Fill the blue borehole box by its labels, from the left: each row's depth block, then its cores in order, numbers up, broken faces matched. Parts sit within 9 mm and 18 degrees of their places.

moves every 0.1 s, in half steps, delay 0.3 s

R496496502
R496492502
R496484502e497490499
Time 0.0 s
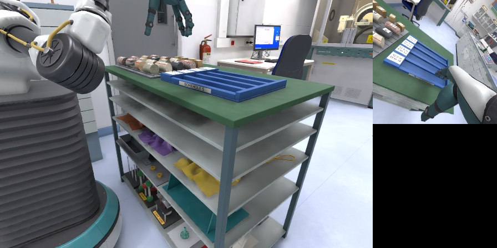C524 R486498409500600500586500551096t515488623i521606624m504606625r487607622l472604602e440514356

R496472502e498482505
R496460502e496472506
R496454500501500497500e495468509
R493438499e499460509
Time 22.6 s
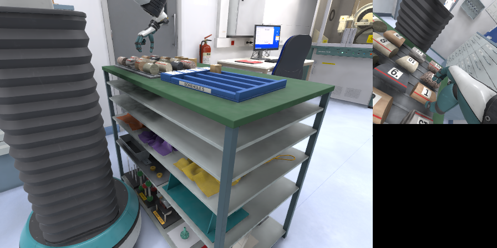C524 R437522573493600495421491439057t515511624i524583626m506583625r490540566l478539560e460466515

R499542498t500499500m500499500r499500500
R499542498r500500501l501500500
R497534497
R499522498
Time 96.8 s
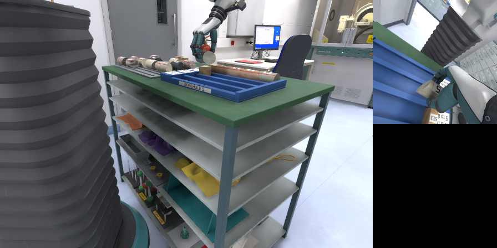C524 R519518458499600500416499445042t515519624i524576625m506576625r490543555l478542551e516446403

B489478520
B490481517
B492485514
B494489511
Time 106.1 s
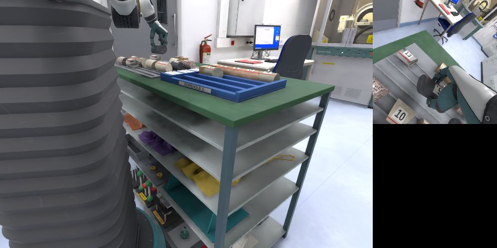C524 R461516549492599491564512576042t515519624i524576625m507576625r490540558l479541553e446484456

R548496449504420498500
R543498447504422498500m499482494r500502499
R538500442501422497500
R536502437499422498500
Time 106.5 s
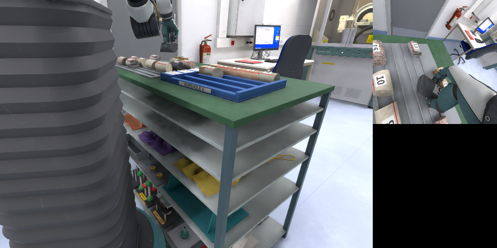C524 R475514541497599489517511598042t515519624i524576625m507576625r490542556l478542551e465491448

R536502432498420501500
R539500427496422502500
R543498423496422502500
R549496416496420502500
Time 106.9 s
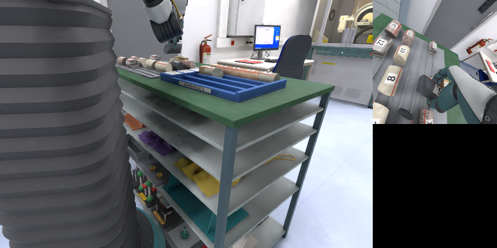C524 R483515530505599491466510594042t515519624i523576625m506576625r490543556l478542551e485492438

R555494414497422503500
R562492411499422503500
R570494409499424503500
R576496407500424500500
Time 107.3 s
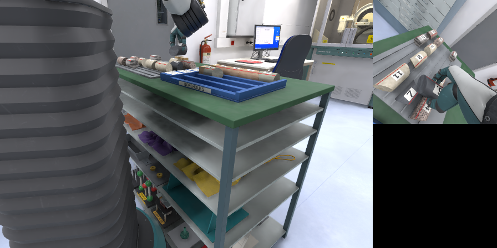C524 R492516516509599492423512563042t515519624i523576625m506576625r490543556l478542551e504485430

R577498406500426500500
R579500404500426500500
R577502404500428500500
R573502410498432501500
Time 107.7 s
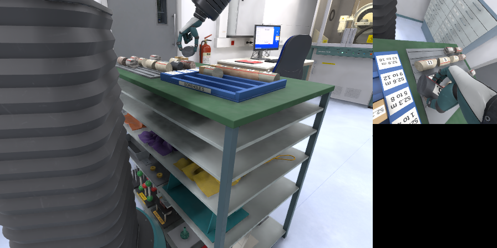C524 R505516500511599498402511517042t515519624i523576625m506576625r490543556l478542551e519472421

R561500420499440503500
R545498437497452503500
R532496454496466502500
R517494473498480501500
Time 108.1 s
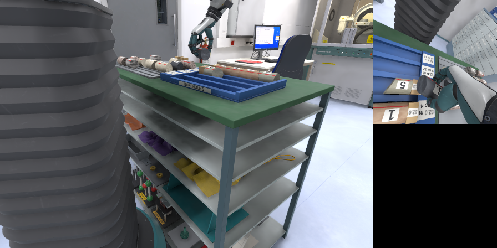C524 R520517482511599504406511469042t515519624i523576625m506576625r490543556l478542551e529458413

R507494486
hold
hold
hold
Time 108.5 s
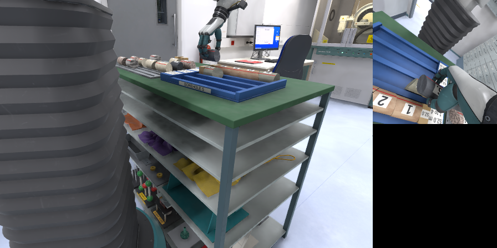C524 R527518473507600505416509446042t515519624i523576625m506576625r490543556l478542551e533450411

B498499501
B492496504
B484492507
B475489511
B468485514
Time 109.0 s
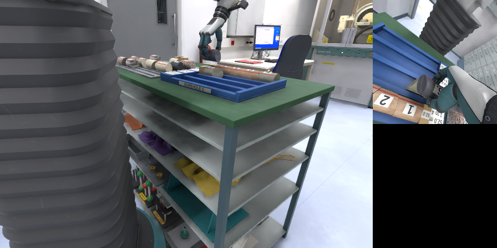C524 R527518473508600505417509445042t515519624i523576625m506576625r490543556l478542551e533449410

B463483516
B460481517
B460481518
B460481518
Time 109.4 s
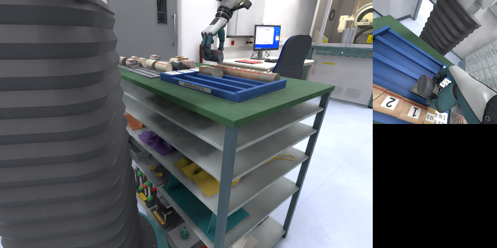C524 R530518468507600505418509443042t515519624i523576625m506576625r490543556l478542551e538449405

B462482517
B466484515
B473487512
B480491509
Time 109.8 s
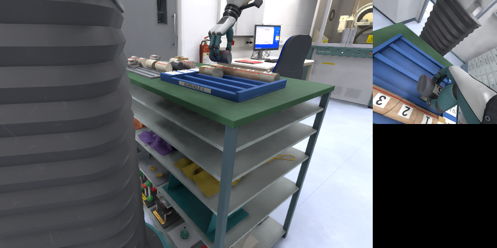C524 R536518457507600506421509439042t515519624i523576625m506576625r490543556l478542551e547450396

B489495505
hold
hold
hold
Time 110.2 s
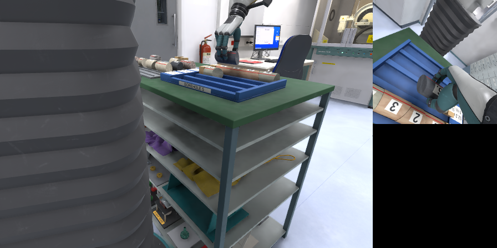C524 R541518450507600506424509436042t515519624i523576625m506576625r490543556l478542551e554450390

hold
hold
hold
hold
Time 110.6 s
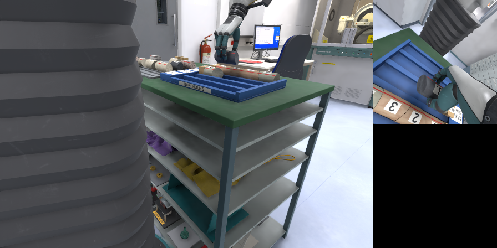C524 R540518451507600506424509436042t515519624i523576625m506576625r490543556l478542551e554450390

hold
hold
R496504500
R496516502
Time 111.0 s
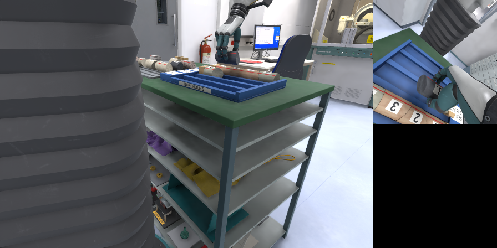C524 R541518450507600506424509436042t515519624i523576625m506576625r490543556l478542551e555450390

R496536502
R496548502501500502500
R494552501
R494546502
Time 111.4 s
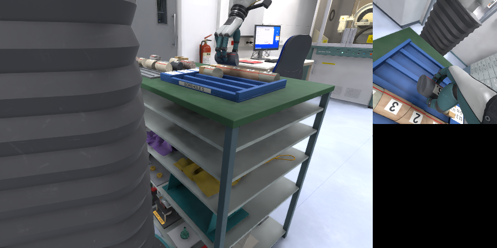C524 R541519451507600506424509436042t515519624i523576625m506576625r490543556l478542551e554452390

R494536502
R493526503
R494516502
R494508501
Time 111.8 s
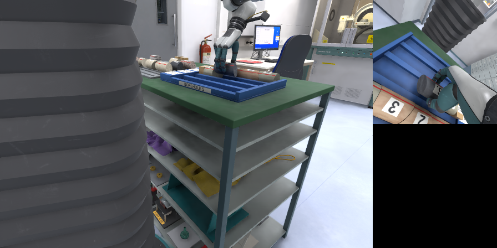C524 R540530451506600506424508436042t515519624i523576625m506576625r490543556l478542551e548464390

R496502500
R497498499
hold
hold
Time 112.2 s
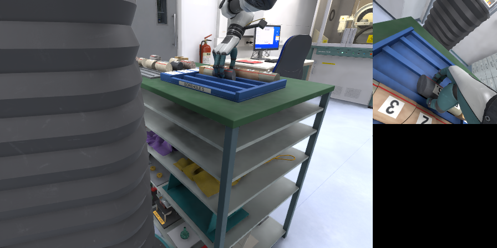C524 R540535452506600506424508436042t515519624i523576625m506576625r490543556l478542551e545470391

R497500499t501518496i500491498m499491497
Rt500499500i500499500m500499500
Rt500498500i500502500m500502500
Rt500497500i500505500m500505500
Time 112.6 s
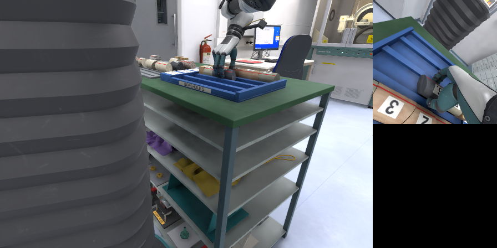C524 R540535452506600506424508436042t515519624i523576625m506576625r490543556l478542551e545470391

Rt500498500i500506500m500505500
hold
R497490499i500505501m500503501
R495476498
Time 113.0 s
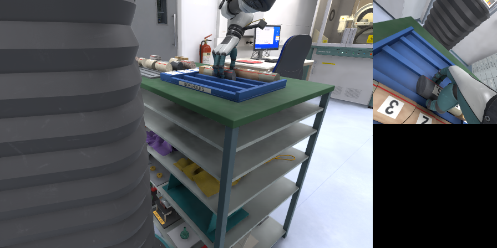C524 R540535452506600506424508436047t514514624i524576625m506578625r490543556l478542551e544471391

R491454504500506500500t500498500i500501500m501500500r500499501l500499501
R480434515499520498500t501499500i500498500m500498500r500499502
R465432535501538497500t501500500i500497500r500498506l501498505
R445446554502558499500t500501500i500498500r500499504l500499504
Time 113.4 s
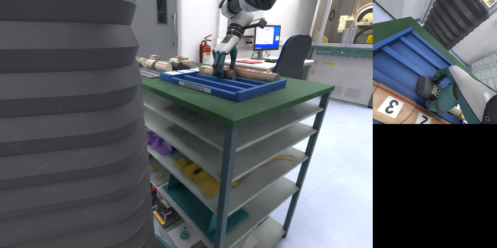C524 R539533452506600506424508436054t514513624i524582626m506582626r490543556l478542551e545469391

R434466565501572502500t500502500r500499506l501499506
R430480571499578503500r500499505
R433488572497580503500r500499503l501499503
R435494573498580505500r500500502
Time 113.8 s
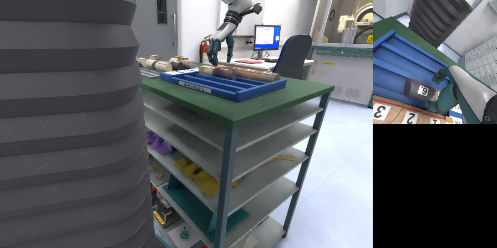C524 R534522458509600505412510454052t515513624i524580626m506580626r490541561l478540555e549463392

R442498573500578504500l500500501
R445500571501578502500
R449502569501580502500
R453502568503580503500
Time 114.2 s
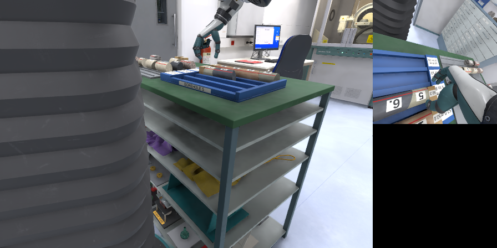C524 R521520472507600499400507504050t515514624i524579626m506580626r490540565l479539559e544469395

R458502566505580502500
R461502562506578499500
R463500557508580499500
R469496550508578499500
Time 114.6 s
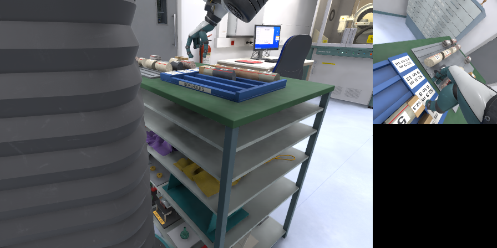C524 R511520485503600496416505553050t515514624i524579626m506580626r490540566l479539560e536477397

R473494544508580499500
R479492537508580499500
R480494530506580498500
R484496524504578498500
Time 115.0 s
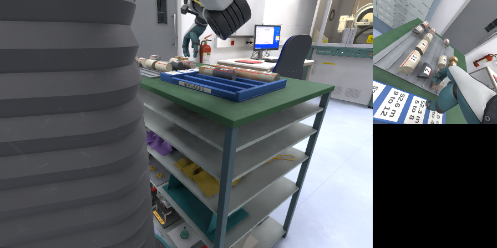C524 R504521496501600498453502588050t515514624i524579626m506580626r490540566l479539560e524488399

R482498519502580499500
R479502513504580498500
R472506510504580498500
R466508506503578497500
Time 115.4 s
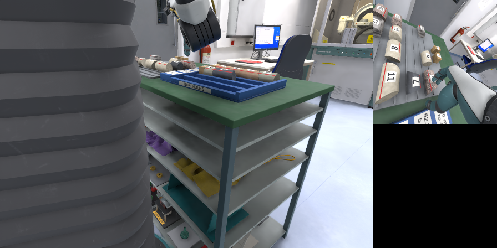C524 R501520503500600502503498600050t515514624i524579626m506580626r490540566l479539560e506497402

R458508505503574497500
R453506503502564495500
R457504501503550492500
R465498500503534492500
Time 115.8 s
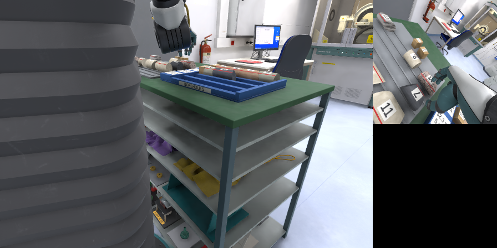C524 R496521506501600504553496585050t515514624i524579626m506580626r490540566l479539560e487499407

R478496499502520495500
hold
hold
R498498496500500500500
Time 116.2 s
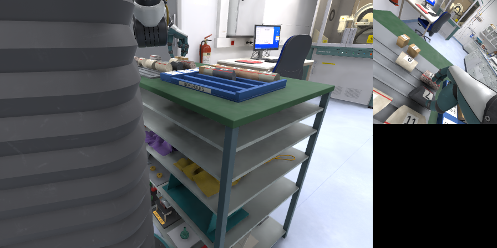C524 R488522507506600505579492561050t515514624i524579626m506580626r490540566l479539560e472496412

hold
R498498496t500498500i500502500m500502500
R499508498
R499520498
R499536498
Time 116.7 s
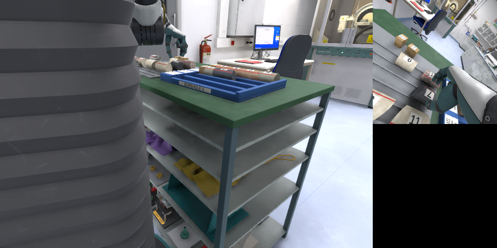C524 R487522507507600505581492558050t515514624i524579626m506580626r490540566l479539560e470495412

R500542496
R498542496
R498532496
R499522498
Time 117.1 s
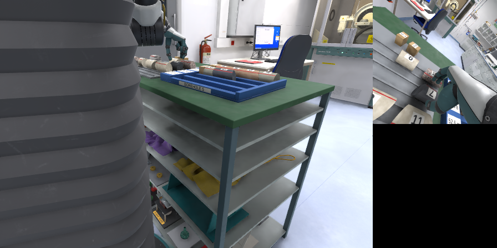C524 R487526507507600505581492558054t515513624i524581626m506582626r490540566l479539560e470496412

R499512498502500499500
R499506498
hold
hold
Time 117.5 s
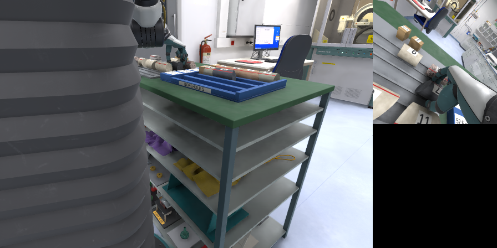C524 R488533507507600505581492558054t515512624i524581626m506582626r490540566l479539560e470497410

hold
Rm500500499
Rt500504500i500496500m500496499
R498498496t500505500i500495500m500495500
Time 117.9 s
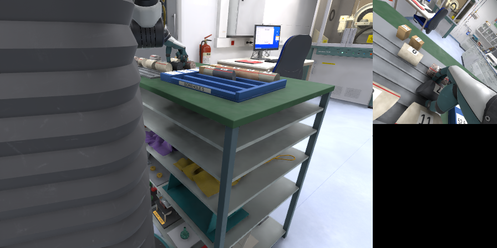C524 R488534507507600505581491558053t515513624i524581626m506582626r490540566l479539560e470497410

Rt500505500i500495500
Rt500504500i500494500m500495500
Rt501509499i500495499m500496499r500500499l500500499
Rt502523495i499489498m500490497r500500497l500500497
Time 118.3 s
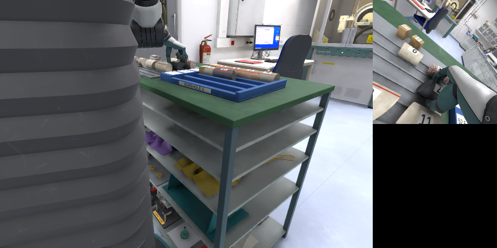C524 R488534507507600505581491558047t515516625i524578626m506578625r490540566l479539560e471497410

Rt503535489i498484496m499484495l501500497
R497482499t503535489i498483496r500500497
R499466498t503535489i498480496m499482495r500500497l501501498
R504436500500496500500l501500498
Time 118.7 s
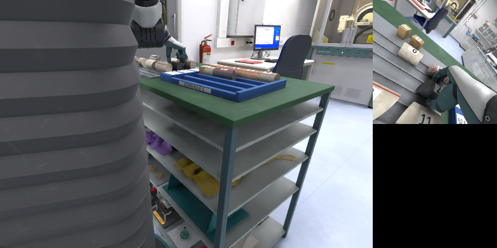C524 R488534507507600505581491558043t515518624i524576625m506576625r490540565l478539558e470497410

R512414497499492503500m500482494r500500497l500500498
R532410499500472504500t503536488l500500498
R555424496498448505500r500501497l500500498
R563448495497428503500
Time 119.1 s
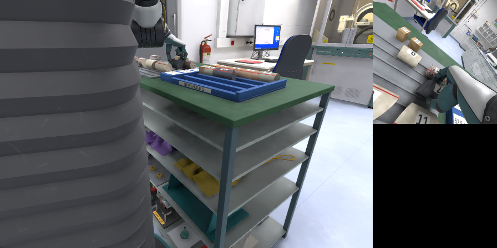C524 R488530507507600505581491559042t515518624i523575626m506576625r490540561l479540555e471497410

R554462494498422501500i498481495l500501498
R536478493499420498500r499501498
R525484492500420496500
R514492487501420497500
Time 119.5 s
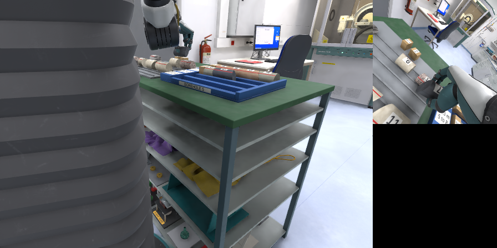C524 R497516507503600505560494580042t515518624i524575626m506576625r490541558l479539553e484497410

R513496484499422498500r500502499l500501499
R514502477497422499500
R516504471498424501500
R521508463497424503500
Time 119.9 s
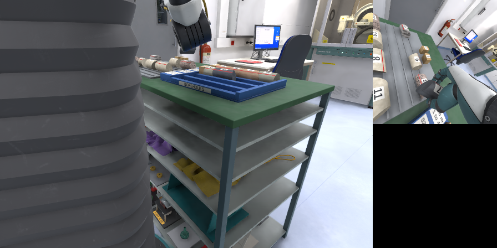C524 R503513506502600506511494599042t515518624i523575626m506575625r490542556l478541551e505496405

R526506454497426503500
R536506446495428504500
R541502439495430504500
R550500429495430504500
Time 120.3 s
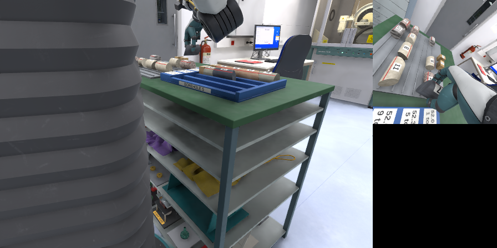C524 R506515501500600504461496592042t515518624i523575626m506575625r490543556l478542550e524487400

R553496421498428505500
R558494412498426505500
R560492407499426503500
R563494404501424502500
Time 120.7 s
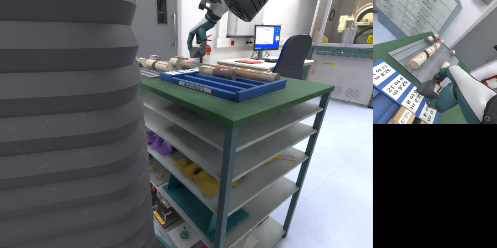C524 R513517490496600501423497564042t515518624i523575626m506575625r490543556l478542550e540474397

R566496400501424502500
R570500399501426502500
R572502398500428500500
R572504400498432501500
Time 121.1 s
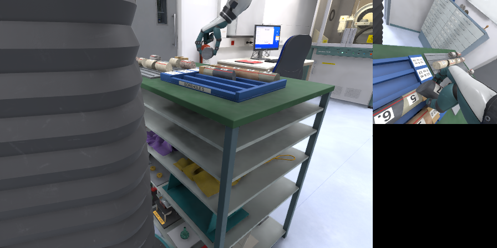C524 R524516473495600499402495519042t515518624i523575625m506575625r490543556l478542550e549460393

R573504401499434503500
R569502412499442503500
R563500423497450503500
R547498443496462502500
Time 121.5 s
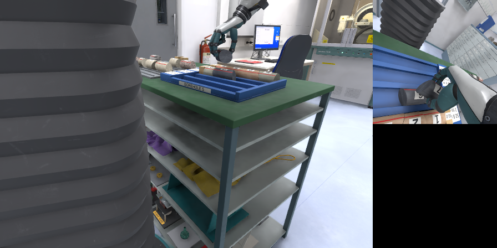C524 R538517455495600498404494471042t515518624i523575625m506575625r490543556l478542550e554450390

R533496460496474502500
R517496478497486499500
R507494486
R499494494
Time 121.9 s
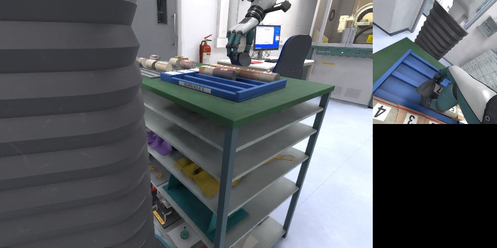C524 R549518441493600496420491440042t515518624i523575625m506575625r490543556l478542550e556442389

hold
R497496497500500500500
hold
hold
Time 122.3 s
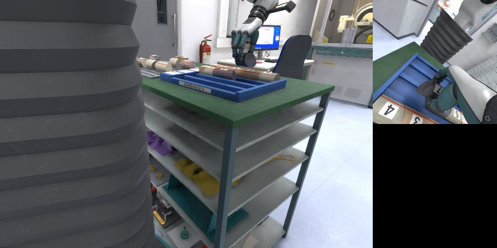C524 R552518438493600494424491436042t515518624i523575625m506575625r490543556l478542550e557440389

R498504496
R498516496
R498534494
R498546494
